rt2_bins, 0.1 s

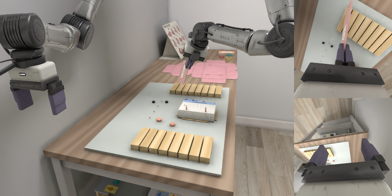R 580 -222 1005, 0 0 -100, 0 -100 0, 94. L -50 18 943, -24 -41 -88, -32 89 -33, 2. Base. Camera 949 199 1224, -85 -34 -40, -34 94 -6

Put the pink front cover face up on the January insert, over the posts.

0 128 128 128 128 128 128 0 135 136 129 120 121 138 255 128 128 128
